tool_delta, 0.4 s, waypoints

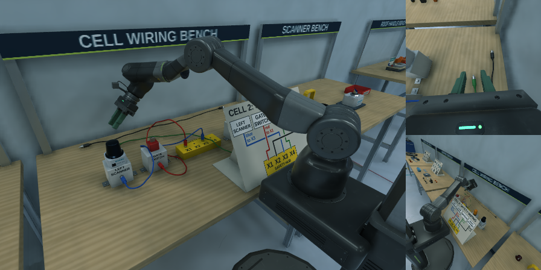R -377 441 835, -54 71 -45, -65 0 76, 33. Base. Camera 553, 1 51 86, 100 -2 0

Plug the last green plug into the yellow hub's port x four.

R468499532504501496505 B500500500
